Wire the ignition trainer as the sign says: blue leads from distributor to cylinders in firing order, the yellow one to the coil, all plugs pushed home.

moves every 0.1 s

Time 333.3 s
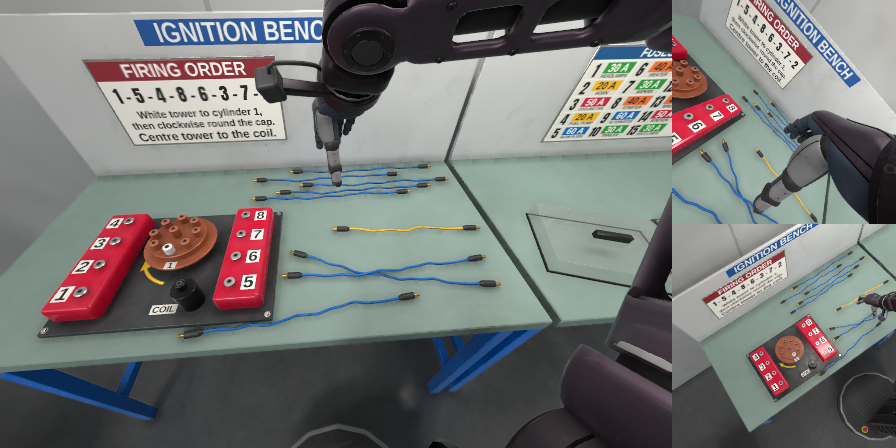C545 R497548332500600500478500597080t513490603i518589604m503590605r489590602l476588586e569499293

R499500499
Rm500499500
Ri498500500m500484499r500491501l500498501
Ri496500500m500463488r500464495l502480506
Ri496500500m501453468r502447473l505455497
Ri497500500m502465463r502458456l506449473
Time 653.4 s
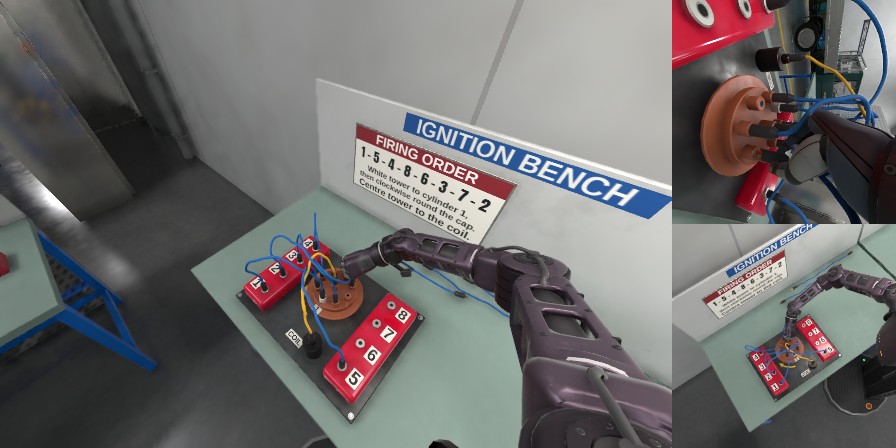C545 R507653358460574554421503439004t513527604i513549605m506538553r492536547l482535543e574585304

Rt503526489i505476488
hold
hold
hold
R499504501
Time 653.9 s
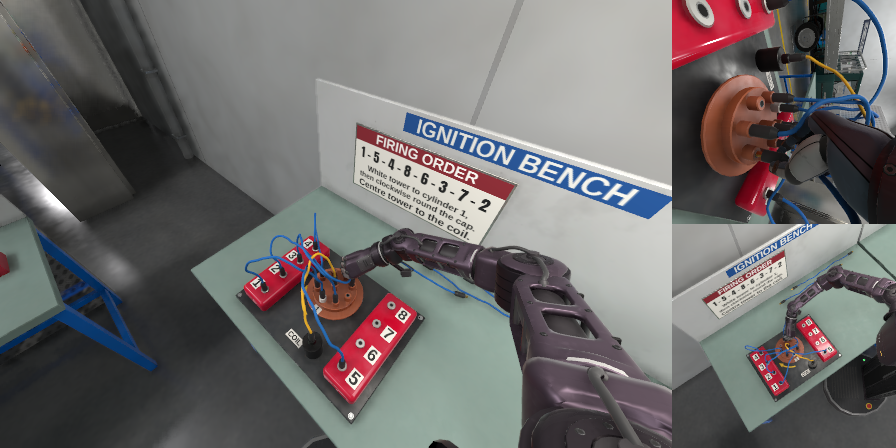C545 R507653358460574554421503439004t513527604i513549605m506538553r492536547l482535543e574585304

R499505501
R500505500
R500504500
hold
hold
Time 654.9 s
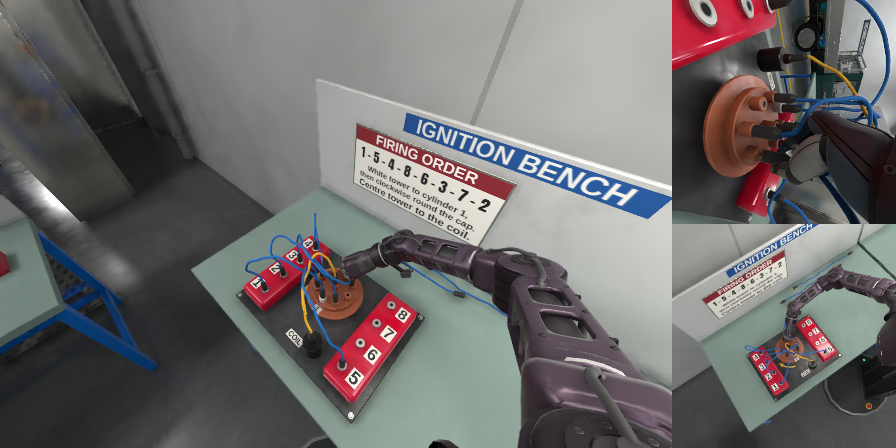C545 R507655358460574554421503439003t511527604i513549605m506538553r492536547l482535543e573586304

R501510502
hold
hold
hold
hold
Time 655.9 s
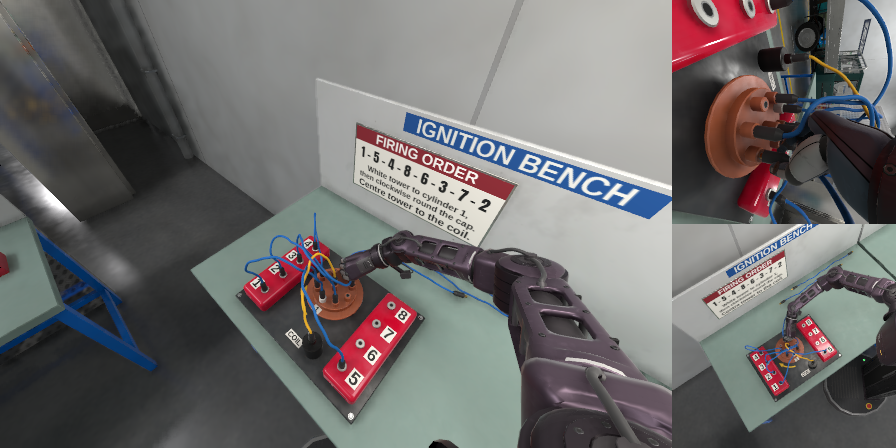C545 R507655358460574554421503439006t512526604i513552605m506537557r492534551l482534547e573586303

R501488500503503505500t501498500i499504500r500500502
R501489499503503505500t501499500m500500502r500500502l500500502
R500493499m500500502
Rr500500502
R499499499500500500500m499500502r500500502l501499501
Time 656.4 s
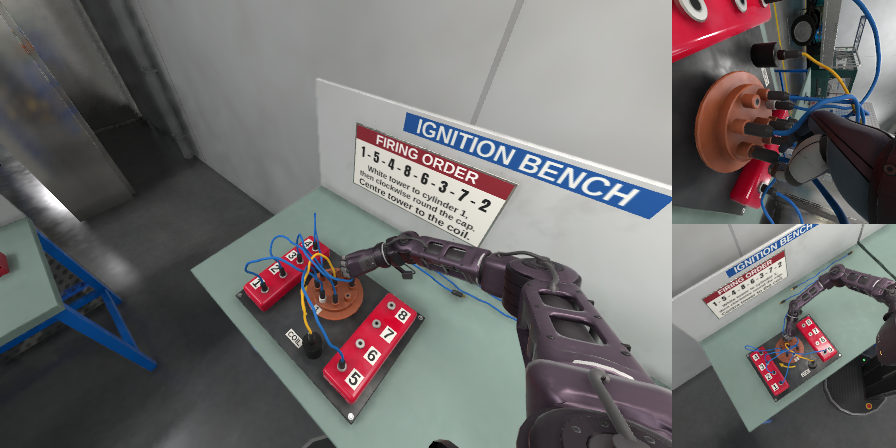C546 R507651358458570558419500441008t513525604i512555606m506537561r492534554l481534549e576586301

hold
Ri500499499
Rm500500501
Ri500499500
hold
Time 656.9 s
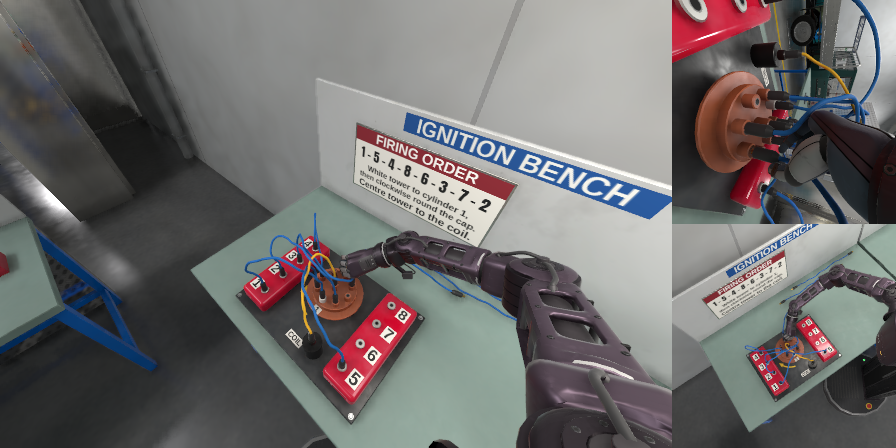C546 R507651358458571557419500441008t513525604i513554605m505537562r492534555l482533550e576586301

hold
R500498498i500499500
R501497498t499504500i500495500
R501498499
R500501499t500504500i501495500
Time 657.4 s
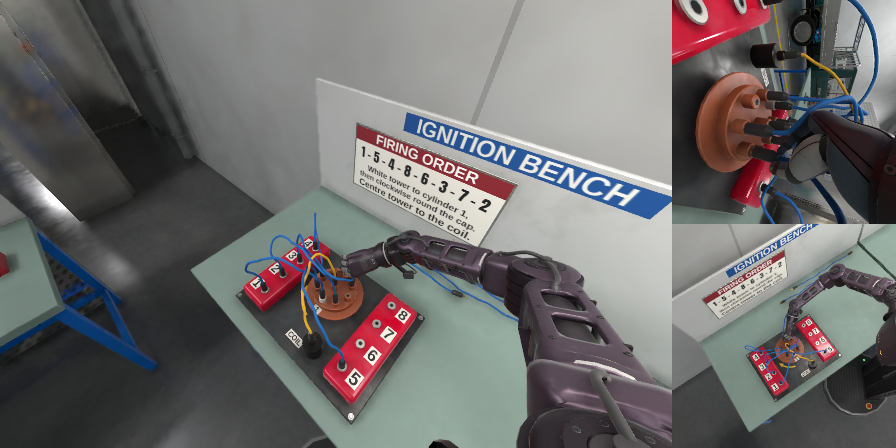C546 R508651358458571557419500441003t512528604i513550605m505537562r492534555l482533550e577586301

R499503499t500504500i501495500
R499503499500500499500t500502500i500499500
R498503501498500496500t501505499i501494498
R497503502496500494500t502512497i502488496m500500498r500500498l500500498
R497502502497500495500t503517494i503483493m500500497
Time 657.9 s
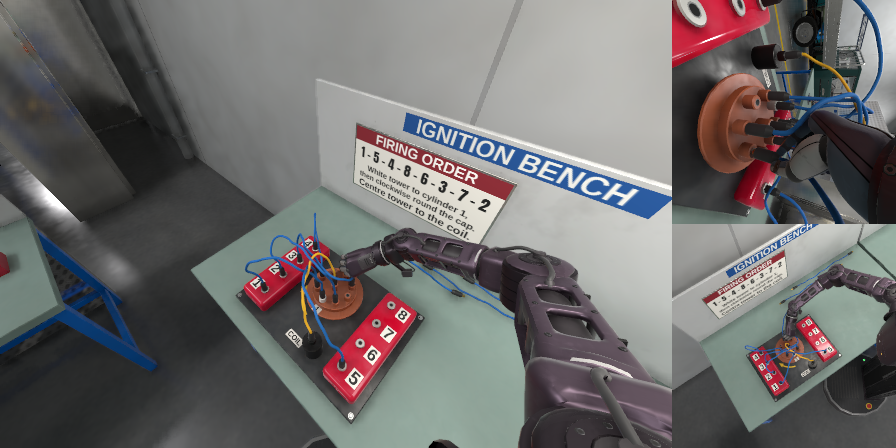C545 R507652358461573556419502441001t511528605i513548605m505537562r492534555l482533549e575585303

Rr500500497l501500498
R499503500m500500497l501501498
R500503500500500499500r500500498
Rm500500497r500500498l500500498
hold
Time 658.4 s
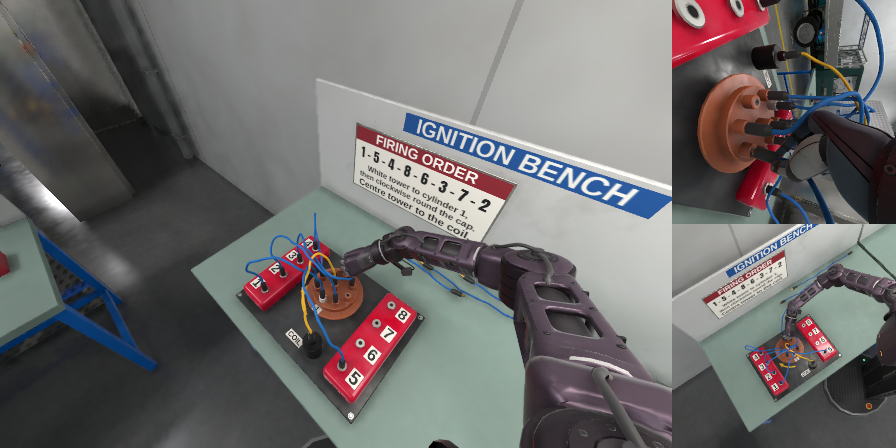C545 R507652359463575555419503441001t511529605i513547605m505537557r492534551l482533546e575584304

Rm500500497r500500498l500500498
R499504500501500499500t504524490i505477489r500500498
R499507499503500497500t506532483i507469482m500500498r500501498
R499511499504500497500t506533483i507469481m500500498l500501499
R501516500503500497500i507469481
R502518501m500501498r500501499l500501499
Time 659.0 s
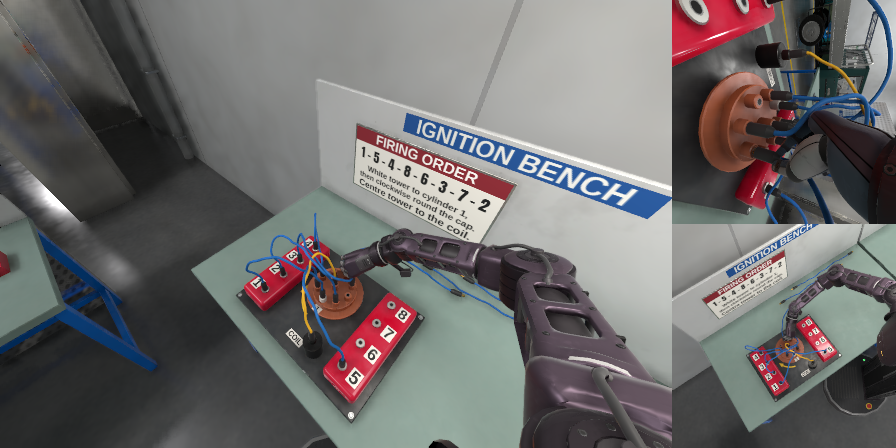C545 R507652359464573558419507442000t510530604i513547605m505537554r492534549l482534544e575584305

R503518502
R502513503
R500509502
R499505501t507530485i506471483m500500501r499501500
R499502500t505516493i503485493m500498503r499500502l501499502
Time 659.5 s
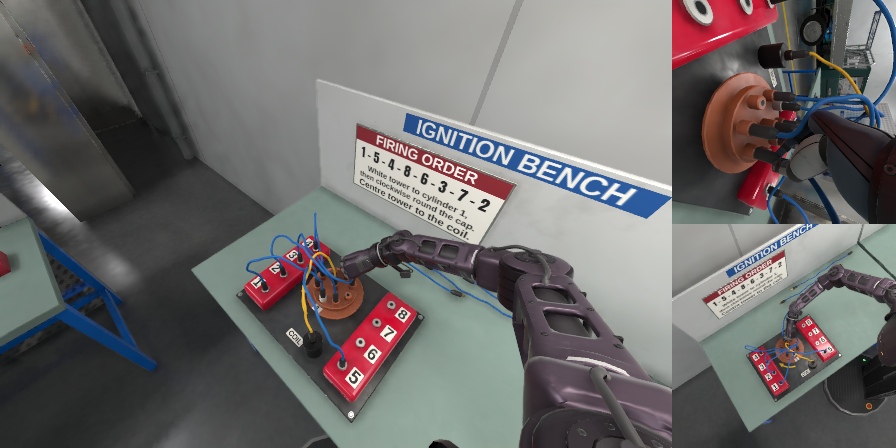C545 R507653359465573558419507442000t510530604i513547605m505538553r492535548l482535543e575585305

R498501499t503499499i500502499m500499505r500499503l500499503
R499501499t502493500i499509500m500499505r500498506l500499505
R499501499t502493500i498510500r500499505l500499504
R499500499t502494500i498509500m500500502l500499503
Rt501498500i499506500m500500502r500500502
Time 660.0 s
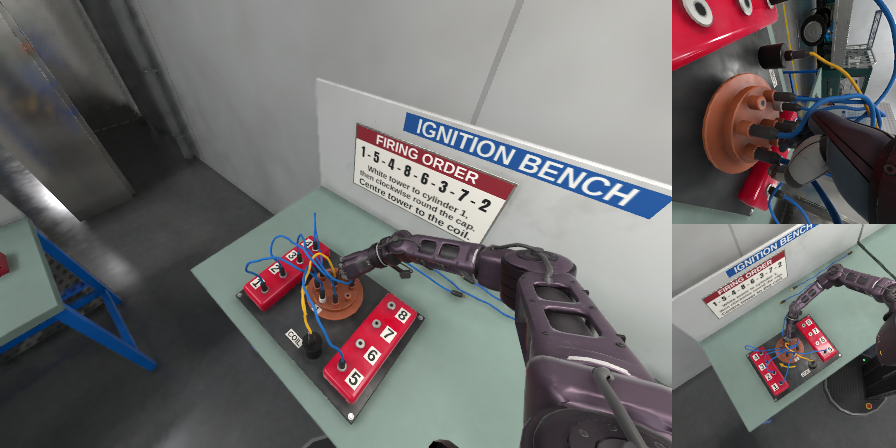C545 R507653358465574558419508441011t513522604i512557605m505537559r492534554l482533549e575584304

Rl500500501
Rm500500502
Rt500501500i500499500m500500502
hold
Ri500498501
R500498498500501500500t499496501i500501501m500500501
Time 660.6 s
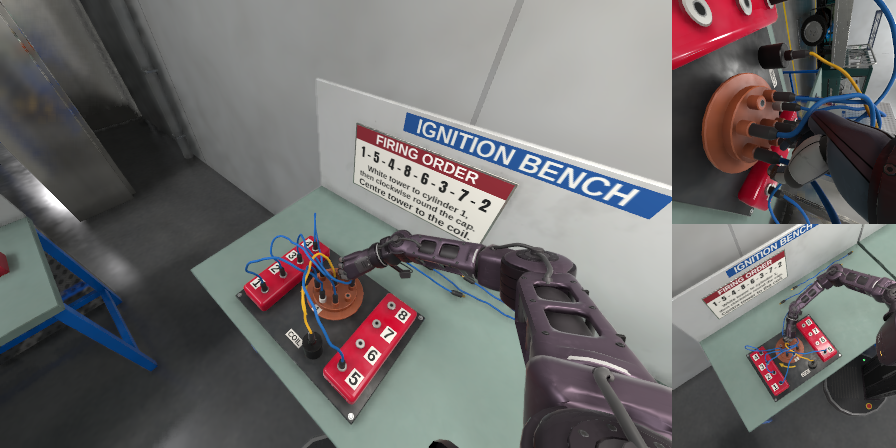C545 R507653358465574558419508442012t513523604i512559606m505536562r492534555l482533550e575584304

R505490493500505502500
R511481488499511503500
R514480486498516505500t500499500
R513483489498518505500i500500499
R513488493498519505500
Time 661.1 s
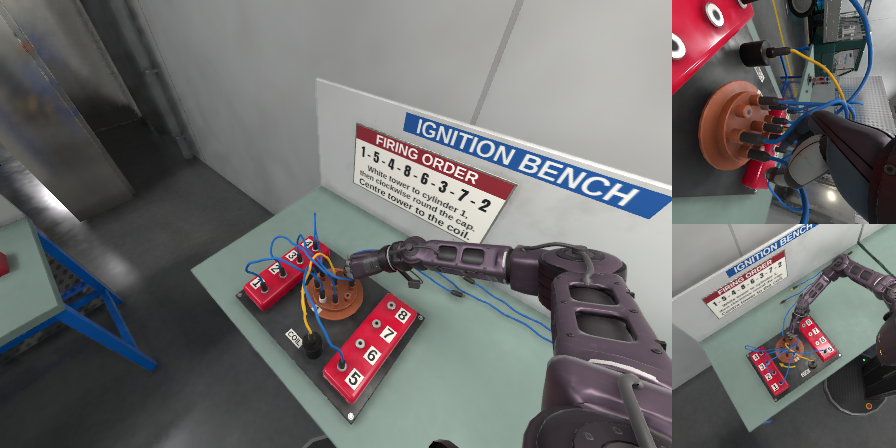C545 R512647354473574562409502458016t512519605i512560606m505536562r492534555l482533550e585578300

R513491495498520505500
R514493495497521505500
R515494494497521504500
R518496493497520503500
R520498493497520502500i500499500
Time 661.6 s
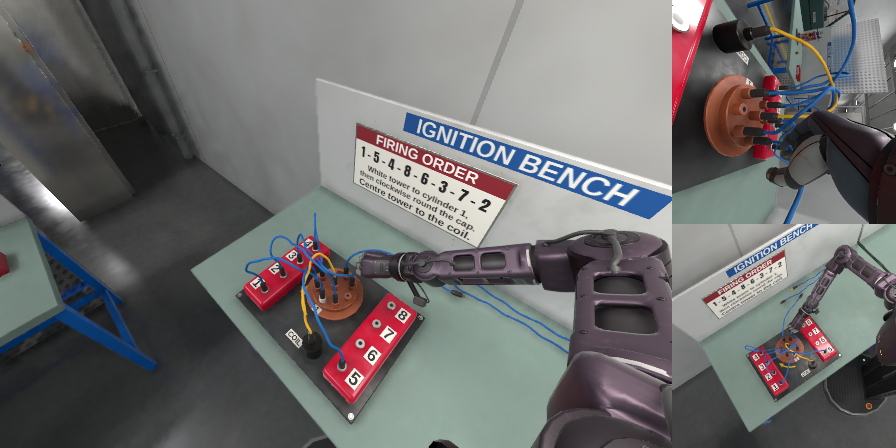C545 R521643351491576565400493495016t512519605i512560605m505536562r492534555l482533550e590568299

R522500492497520502500e509492493
R524501492497521501500
R525502491497521501500
R526503492497521501500
R526504492497520501500
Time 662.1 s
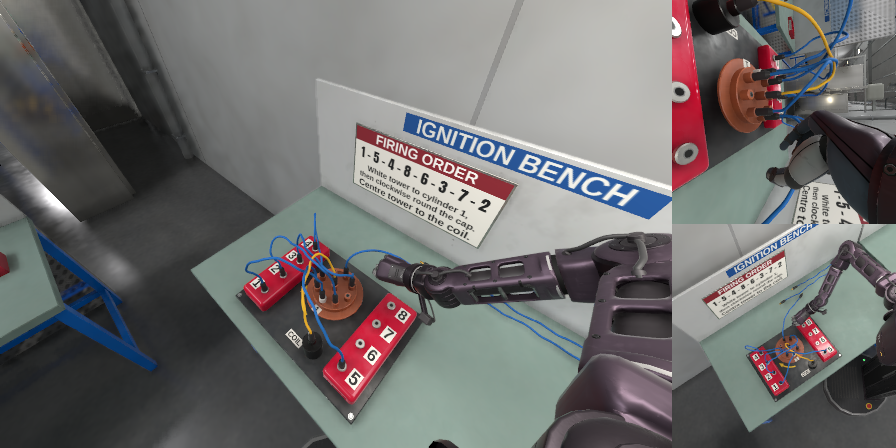C545 R534645347512579560405491530016t512519605i513559605m505536562r492534555l482533550e595565295

R526505492497520501500
R526506492498521501500
R526507493498521501500
R525507495498521501500
R524507496498521501500
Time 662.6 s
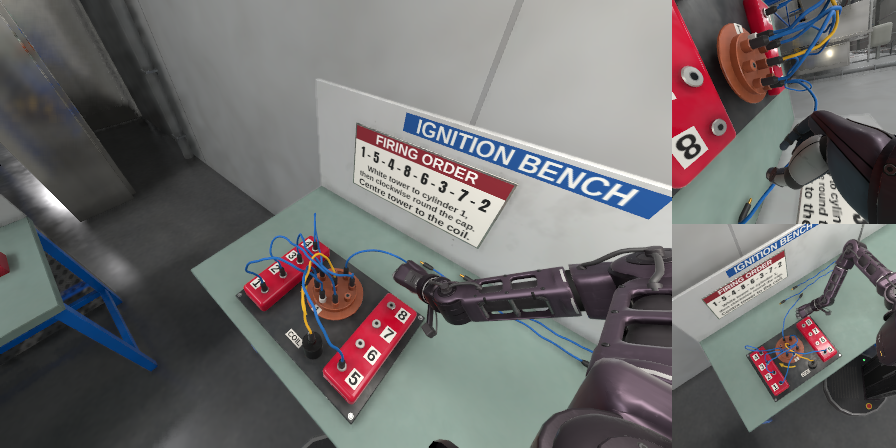C545 R548648344529582549421491561016t512519605i513559605m505536562r492534555l482533550e598566290

R523508497498521501500
R523509498498520501500
R523508500499520501500
R523508501499521501500
R523508502499521501500
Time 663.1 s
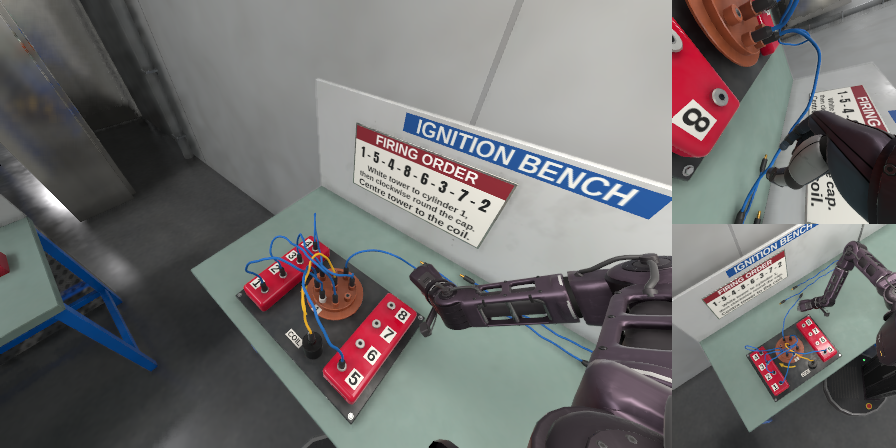C545 R560652344542584534448492585016t512519605i513559605m505536562r492534555l482533550e598569289

R524508503498521501500
R524508505498520501500
R525508507498521501500
R525508509498521501500
R526507510498521501500
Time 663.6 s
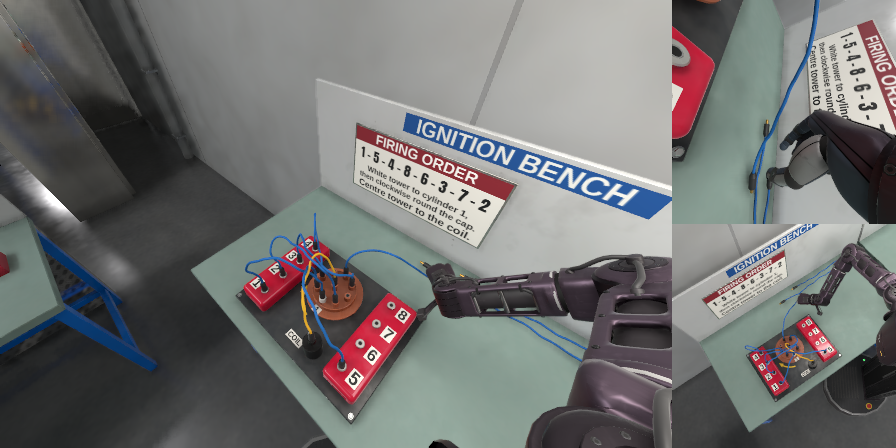C545 R573657346549586515481494598016t512519605i513559605m505536562r492534555l482533550e596571291

R527507512498521500500
R528507513498521500500e491502510
R529510515497520500500
R529513516497519500500
R523516513498515500500
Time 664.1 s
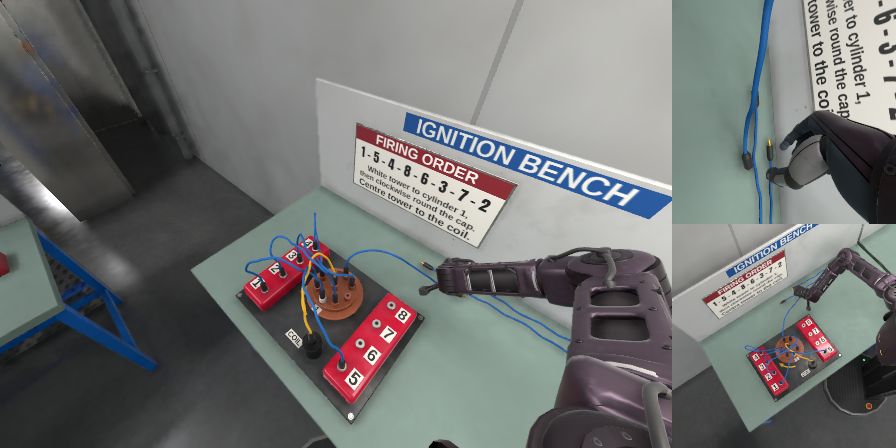C545 R587661352550586495512498599016t512519605i513559605m505536562r492534555l482533550e591573295

R515517508499510500500
R507512503
R502504501
R500500499500500500500
R499499499
hold
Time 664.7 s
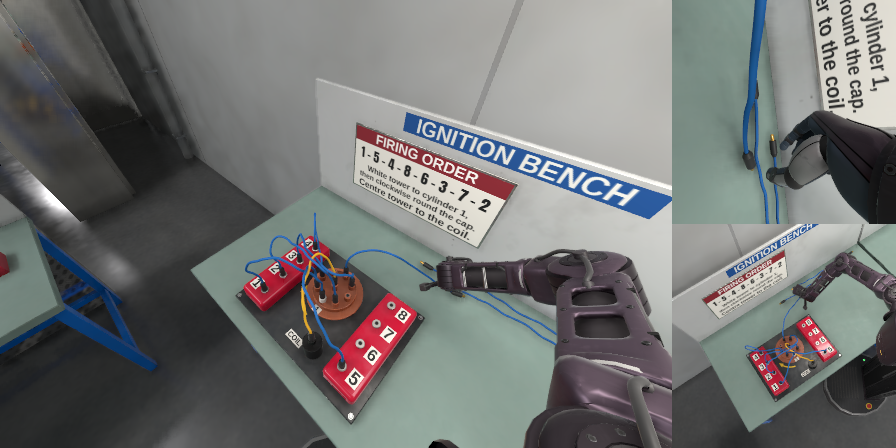C545 R591666354549586490521500598016t512519605i513559605m505536562r492534555l482533550e588577297

R500506499t500505499i500498500
R501518499500499499500t501512497i501491498m500500498r500500499l501500499
R502526498500498499500t500505499i500496500m500500499r500501500l501500500
R501527499t500497501i500502501m500500501r500500501
R501523499500499500500m500500501r500500501
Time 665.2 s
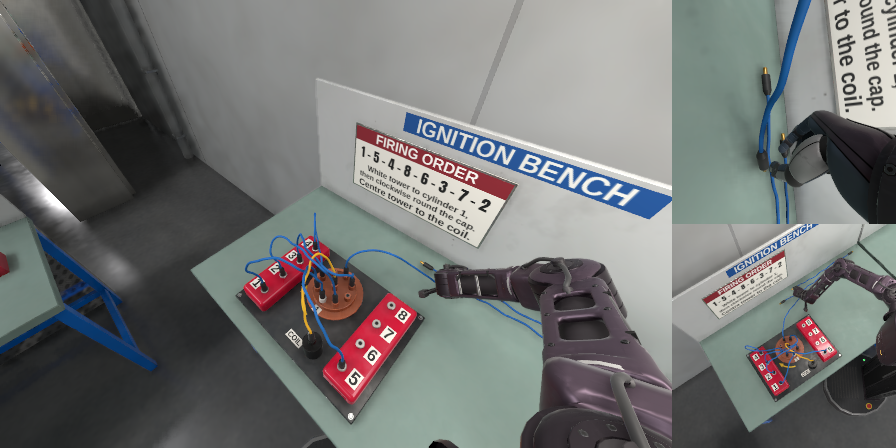C546 R592675354550586490519500598008t513525604i513555605m506536562r492534555l482533550e584583298

R501518499
R501511498t500498500
hold
hold
hold
hold
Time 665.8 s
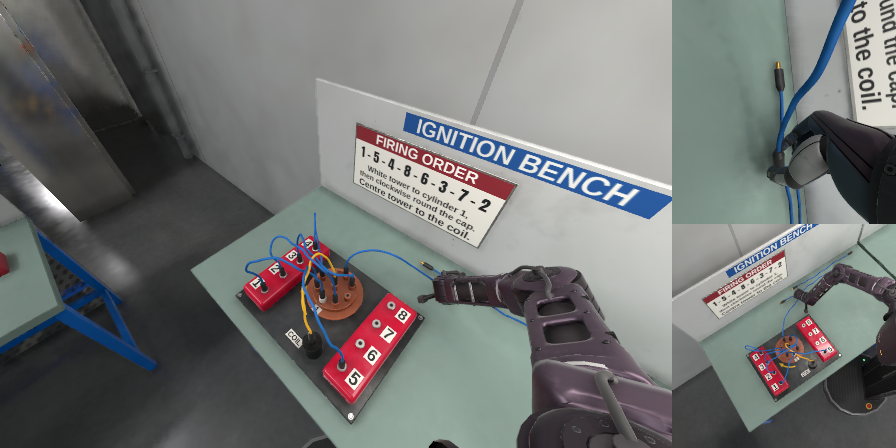C546 R592680354550586491519500598014t513521604i513558606m506536562r492534556l482533550e581587298

hold
R500499500
hold
R500499500
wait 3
Rt500505500i500494500
hold
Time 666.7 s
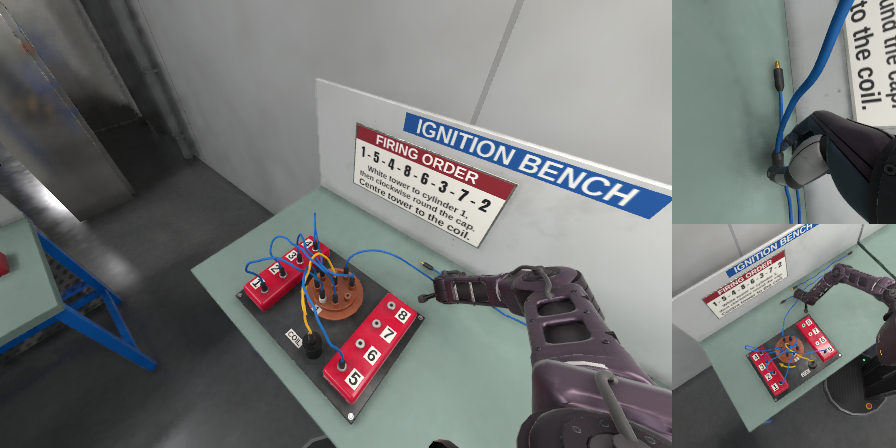C546 R592680354550586491519500598012t513521604i513557606m506536562r492534556l482533550e581587298

Rt500505500i500494500
Rt500504500i501493500
Rt500504500i501493500
Rt500504499i500494498
Rt501514495i502486494m500500498r500500498l500500499
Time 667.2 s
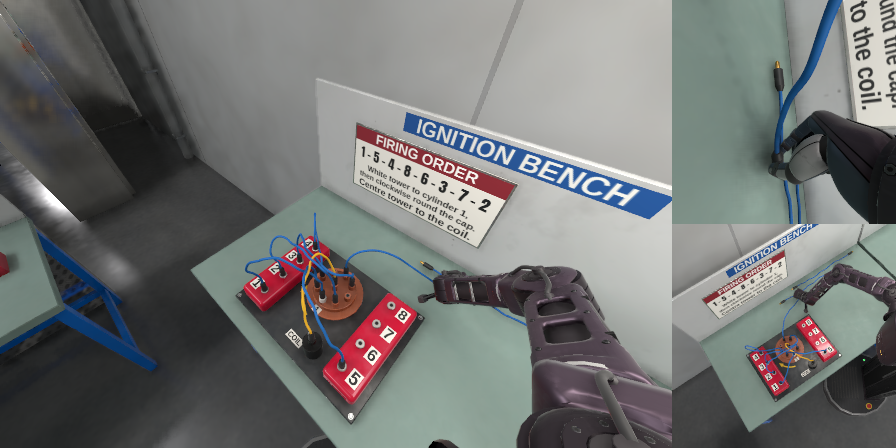C546 R593680354550586491519500598005t513525605i513550606m506536562r492534556l482533550e581587298

Rt503523490i504479489m500500497l500500498
Rt503526489i505477488r500500497
Ri505476488m500500497l501500498
Ri505476489r500500498l501500498
Rm500500497r500500498
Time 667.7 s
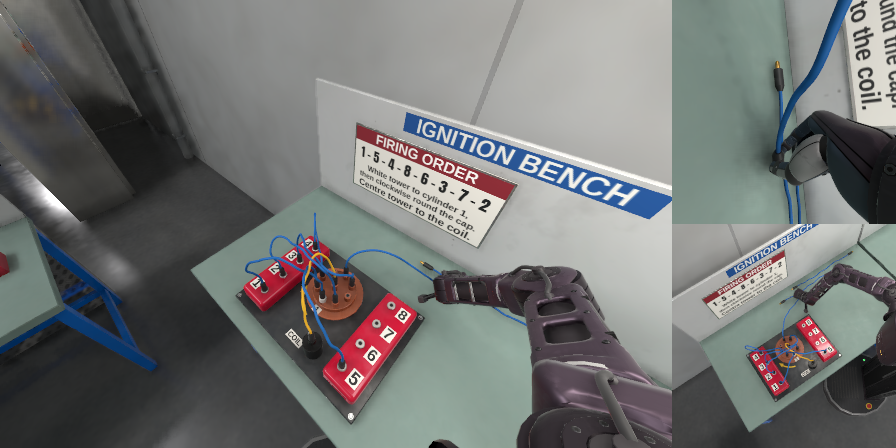C546 R593680354550586491519500598003t513527604i513549605m506537558r492534552l483533547e581587298

Rr500500498l500500498
hold
Rm500500497r500500498l500500498
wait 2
R498487498500499501500m500501498r500501498l500501499e508487502
R494474497500499503500
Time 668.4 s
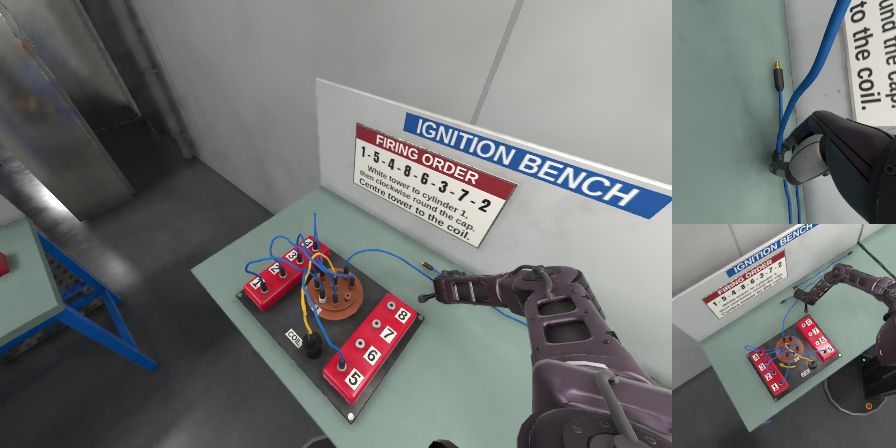C546 R592679354550586491518500598003t513527604i513549605m506537553r492534549l482533544e582585298

R487463494500497509500
R478461490500496515500
R471463485500494519500
R467468482500494520500
R463474480499494520500
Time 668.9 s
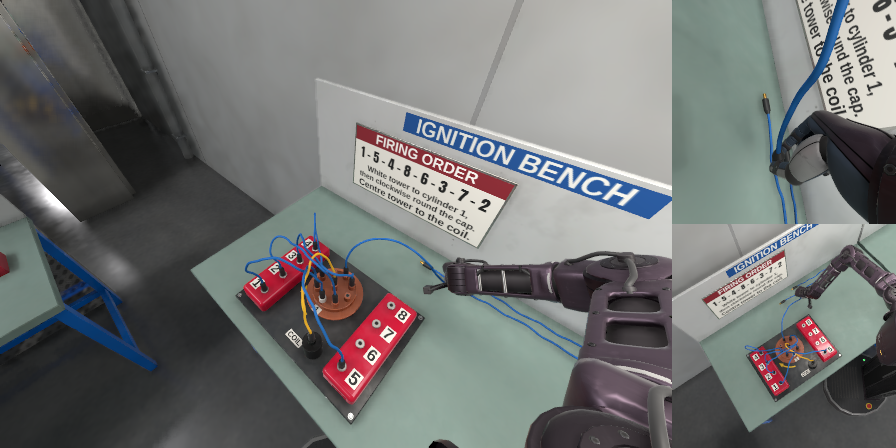C545 R581662349529596494511503599003t513527604i513549605m506538552r492534548l482534543e596571291

R460478477499494520500
R457481474499493520500
R455482471499493520500
R453484470500493520500
R452487469500493520500e507495490
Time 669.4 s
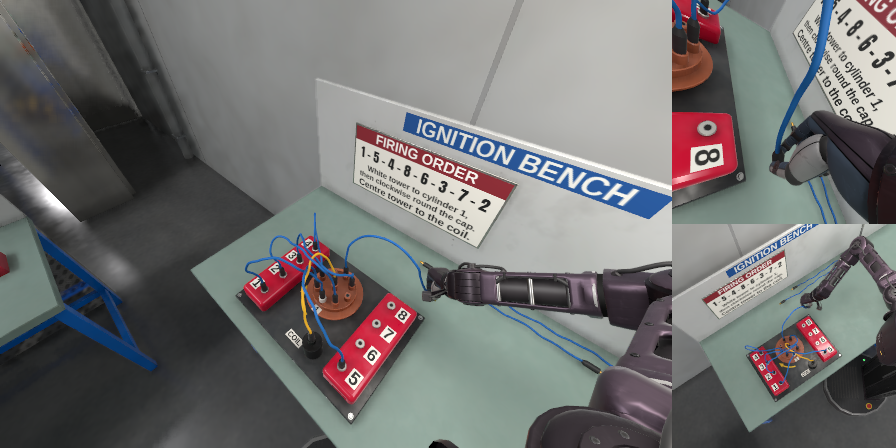C545 R560653337497600494498506600003t513527604i513549605m506538552r492534548l482534543e603566283

R452490470500492519500
R452492472499492519500
R453495473499491519500
R455497474500491519500
R456500475499491519500
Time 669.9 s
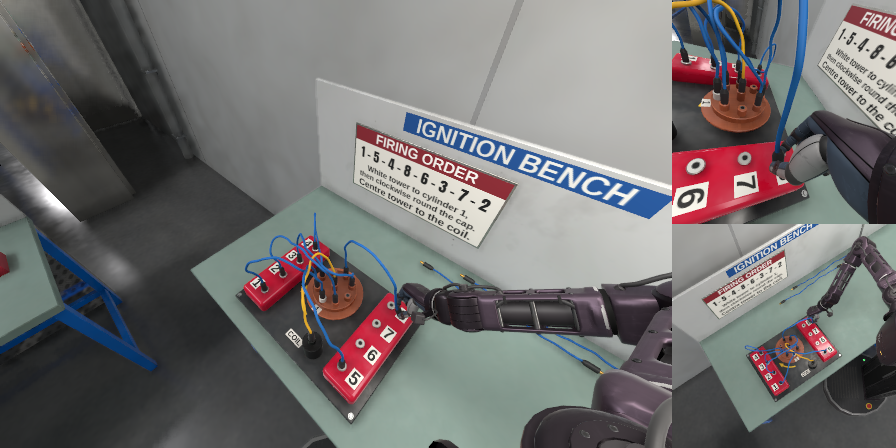C545 R536649323467594491483503598003t513527604i513549605m506538552r492534548l482534543e604567280

R457502476499492519500
R460507479498493518500
R463512480497493518500
R473517486497495513500
R484519491498497508500
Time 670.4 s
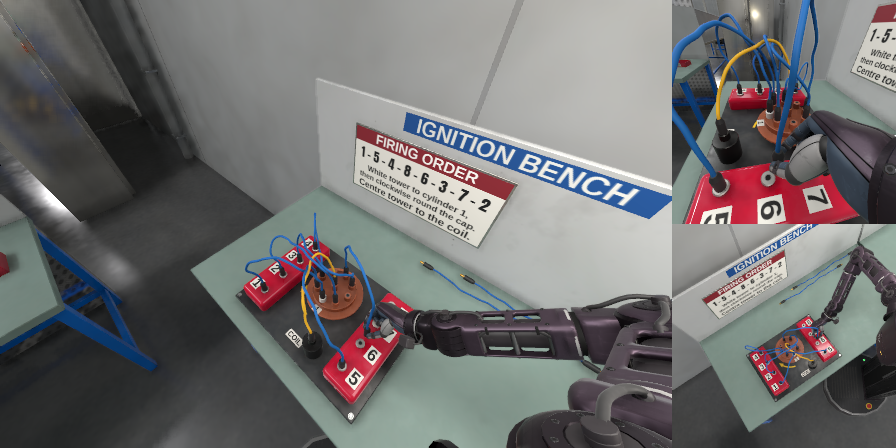C545 R518653312443580483471500596003t513527604i513549605m506538552r492534548l482534543e601579280

R493513496
hold
hold
R499500500500500500500
hold
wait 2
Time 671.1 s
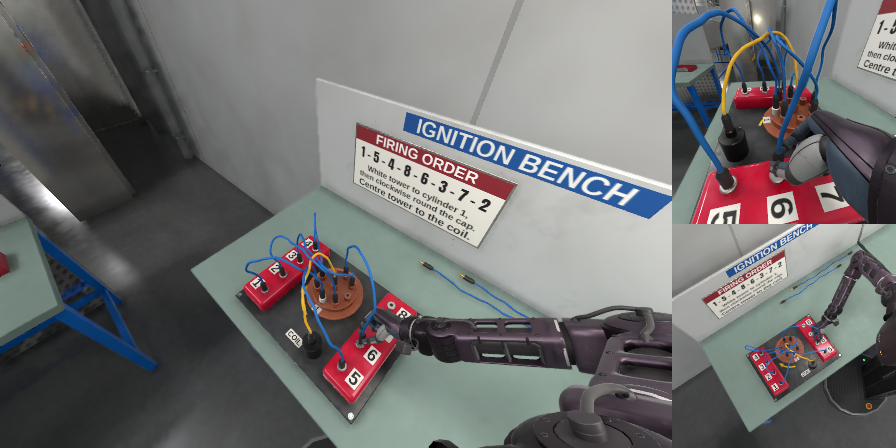C545 R516656311440578481470500595003t513527604i513549605m506538552r492534548l482534543e599583278

R497501499502500497500
R496503499503500495500
R496504499r499501499l500501499e496500506
R498504500501500498500
R499503500
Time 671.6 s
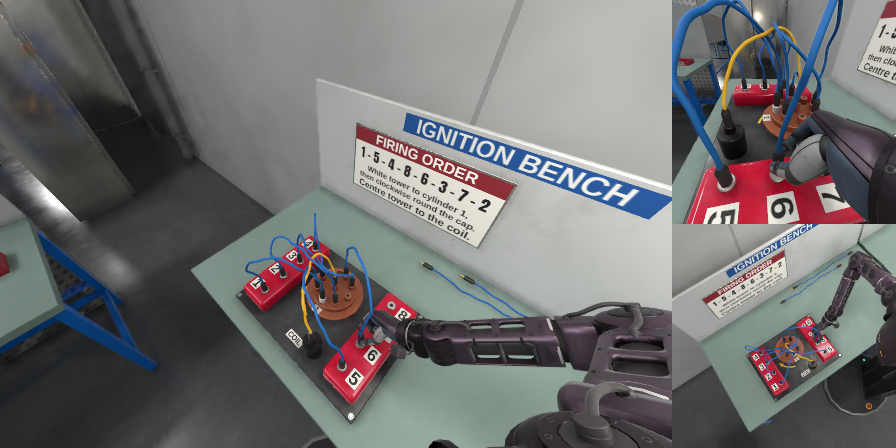C545 R515658311444581484470498595003t513527604i513549605m506538552r491535547l482535543e598584280

R500503500
R499503500
R499503500
hold
hold
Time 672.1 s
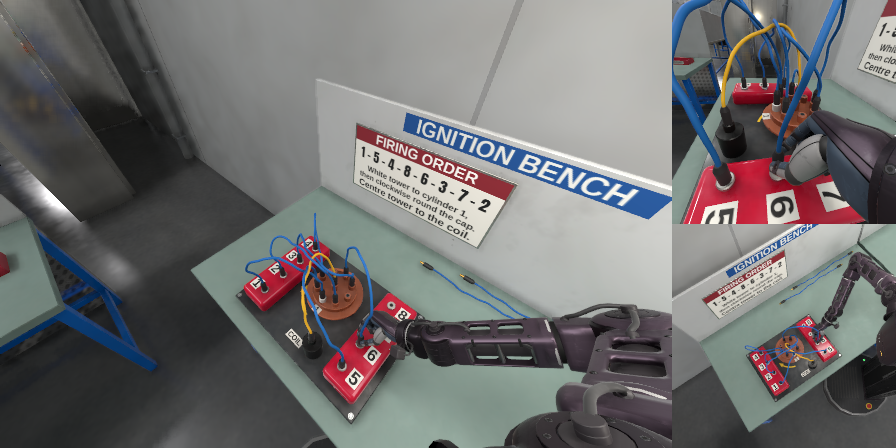C545 R515659312444581484470498595003t513527604i513549605m506538552r491535547l482535543e598585280

hold
R499503500t504530485i506471483r500501500
R499505500t505532484i507470482
R499507499i507469482
R499508499t503532484
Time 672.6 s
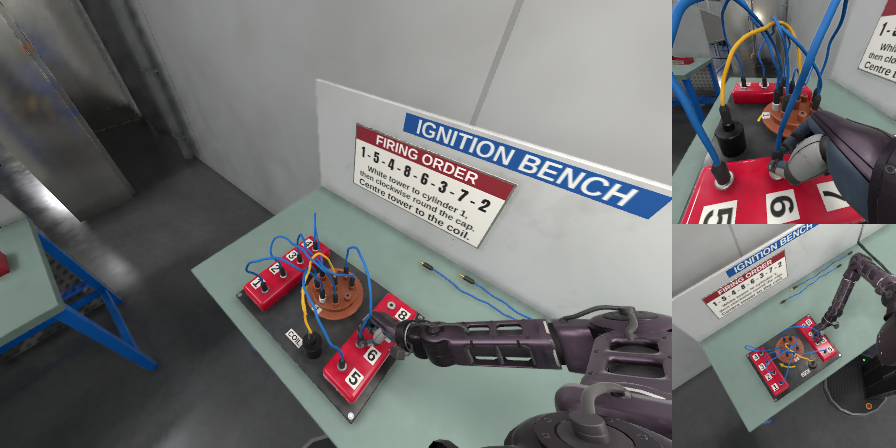C545 R515660312444581484470498595003t516527604i513549605m506538552r491536547l482535542e597585280

R499508499
hold
hold
R499502499t500525489i505476488
R499500500t500509497i502491497
Rt500499500i500501500
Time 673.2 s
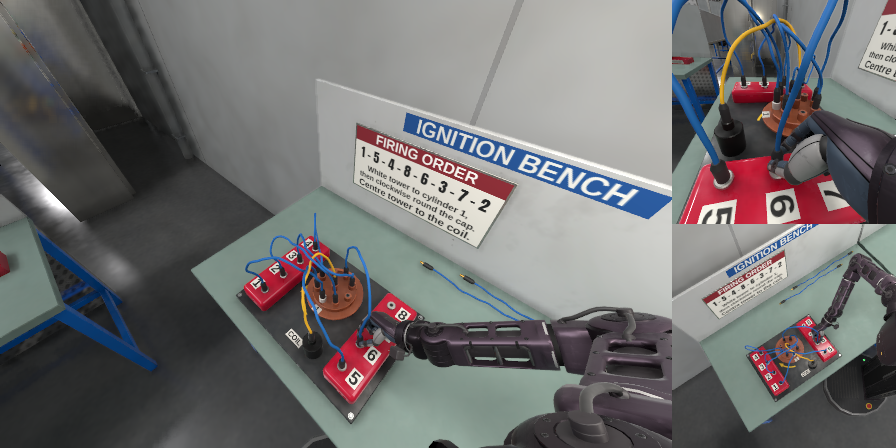C545 R515661312444581484470498595004t516527604i513549605m506538552r491536547l482535542e597586280

R499499500499500501500t500497500i499503500
R500493499497501505500
R501486498496502509500i500501500
R501487498497502508500
Ri500501500m500500501r500500501l500500501
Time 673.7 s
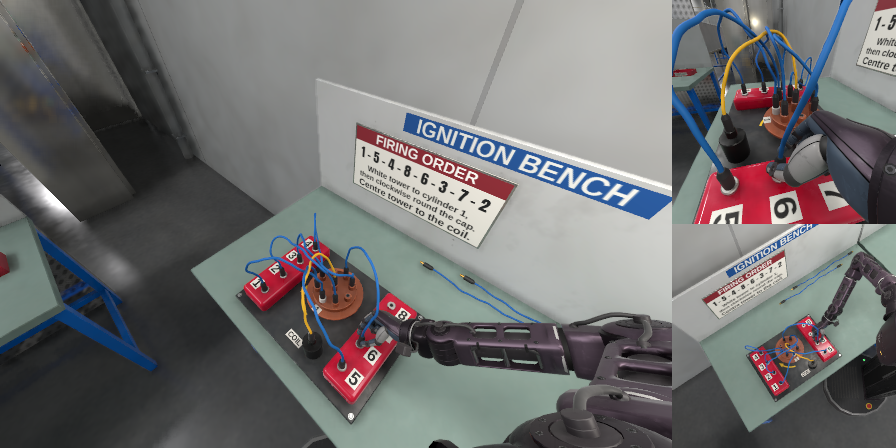C545 R516657311437576482472500596008t516524604i513552605m506538552r491536547l482535542e599585276

Rt499500500m500500502
Rt498501500m500499506r500498505l500498504
Rm500499504r500499504l500499503
Rt498501500m500499506l501499504
Rr500500502l501500503
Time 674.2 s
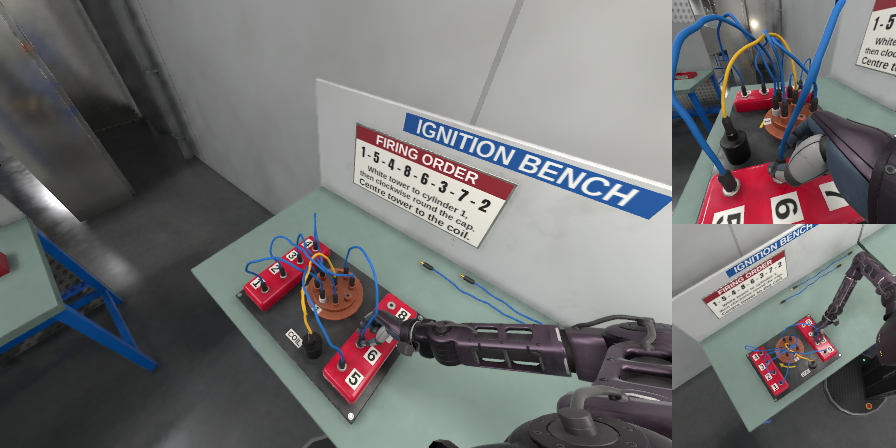C545 R515657311436575482472500596007t514525604i513553605m506537557r491535551l481533546e599585276

R499500500m499500504l501499503
Rr500500502
hold
Rr500500502l500500501
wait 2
R500499500r500499501
R501498500t499504500i500495500
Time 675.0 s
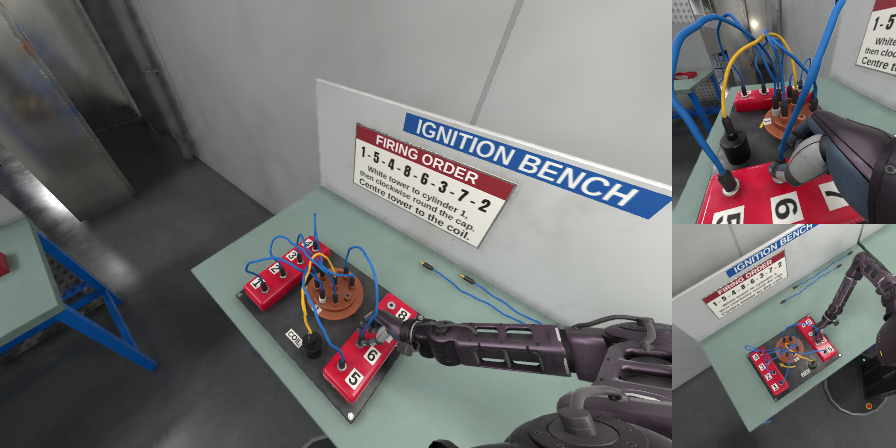C545 R516657311436575482472499596007t513525604i513553605m505536562r492534555l482533550e599585276

R501499500
R500502500t500504500i501494500
R499504500t500504500i501494500
R498504500500500499500t500501500i500497499
R497503499501500496500t500506498i501493497m500500499r500500499l500500499
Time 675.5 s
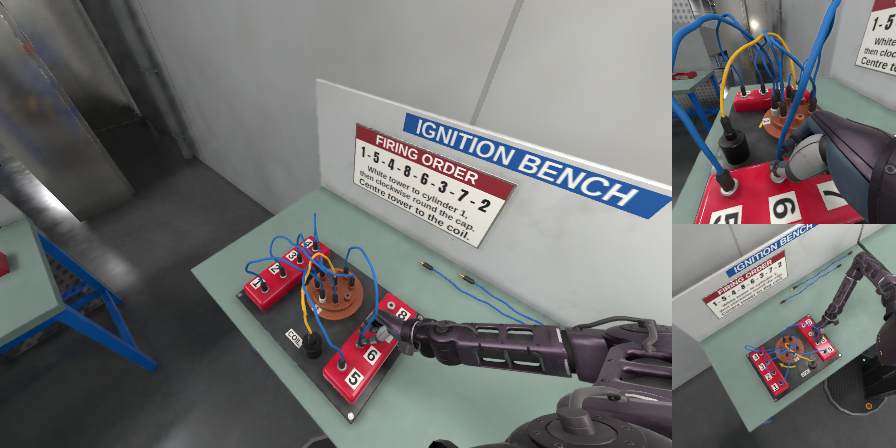C545 R516657312436575482472499596001t513528605i514548606m505536562r492533556l482533550e599586276

R495503498503500492500t500512496i502488495m500500497r500500497l501500498
Rt501516494i503486494
R497502499501500496500m500500497r500500497l501500498
R499502499t500514495m501500497l501500498
R499502499t500514495i500486494r500500498
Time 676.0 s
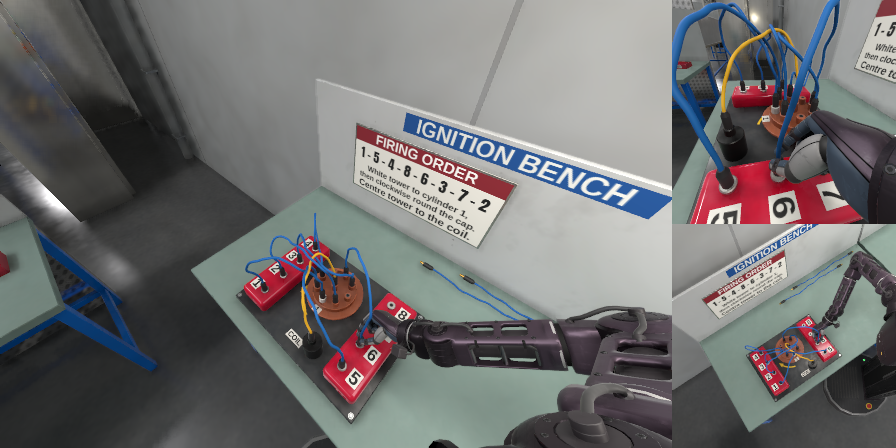C545 R515657311442580484472499596000t515529604i516547605m505536558r492533552l483533547e599584279

Rm500500497r500500498l500500498
hold
Rm500500498r500500498l500500498
hold
Rm500500498r500500498
R499501500t500510497i502492497m500500501r500500501l500500501
R499500500t499502499i500501499m500500504r500500503l500501503
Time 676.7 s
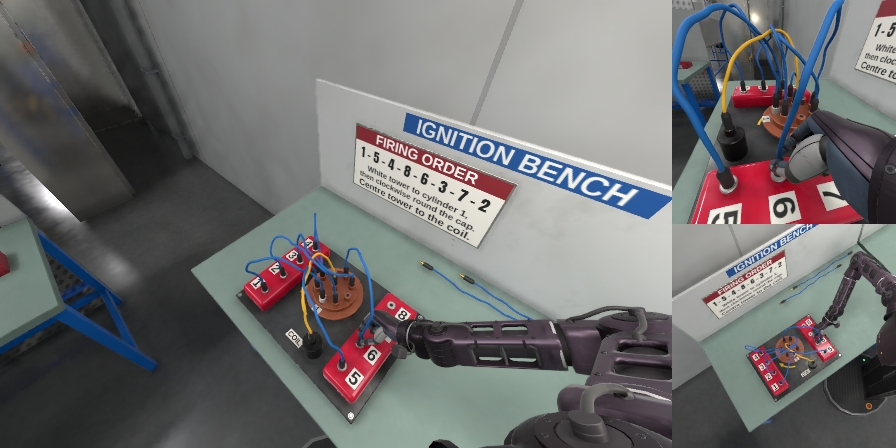C545 R515657311442580484472499596001t514529604i514547605m505537554r492533549l482533545e599584279

R499499500t499497500i499506500r500500504l500500504
R499499500500500501500t499496500i498506500m500498504r500500502
R501500501498500505500i499505500m500499503r500500502
R503500501497500507500m500500503l500500502
R503500501497500506500i500501500
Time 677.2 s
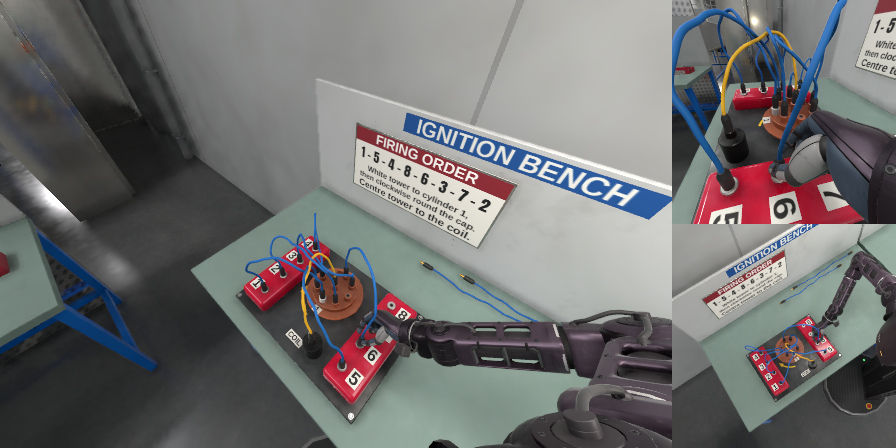C545 R516657311438577482472499596007t513525604i513554605m506535560r492533554l482533549e599585277

Rr500500501
Ri500499500m500501501
R498500500r500501501
hold
hold
R499498499
